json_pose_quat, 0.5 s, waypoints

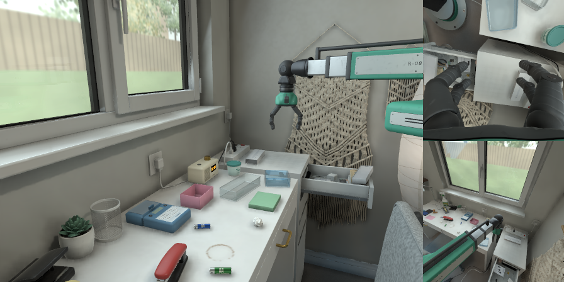R 580 270 223, 1 0 -100, 53 85 0, 90, tips 18 -53 147, 18 53 147, -18 53 147, -18 -53 147. Camera -481 993 446, 92 -32 -22, -34 -94 -3
{"arm": {"position": [0.580, 0.270, 0.223], "rotation": [0.003, 0.278, 0.961, -0.001], "gripper": 0.090, "thumb": [0.018, -0.053, 0.147], "index": [0.018, 0.053, 0.147], "middle": [-0.018, 0.053, 0.147], "ring": [-0.018, -0.053, 0.147]}}

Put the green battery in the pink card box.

{"arm": {"position": [0.490, 0.360, 0.223], "rotation": [-0.003, 0.392, 0.920, 0.000], "gripper": 0.071, "thumb": [0.018, -0.041, 0.147], "index": [0.018, 0.046, 0.147], "middle": [-0.018, 0.046, 0.147], "ring": [-0.018, -0.046, 0.147]}}
